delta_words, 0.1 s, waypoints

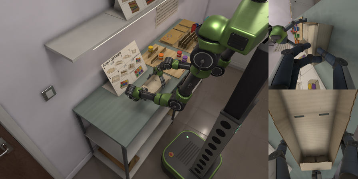R 161 1158 1144, -11 99 -13, 79 0 -61, 126, tips 0 -80 143, 12 79 144, -12 78 144. L 63 1139 1022, 55 44 71, -27 90 -35, 1, tips 0 19 145, 12 -15 147, -12 15 123. Base. Camera 2062, -1 74 68, 100 2 0

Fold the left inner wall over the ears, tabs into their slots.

R down 1 tipaway 0t500501500i500499500m500501500 L right 2 down 4 away 4 tipnear 5 ccw 3 tipleft 8 close 1t500499501i500500500m500500500 B500500500
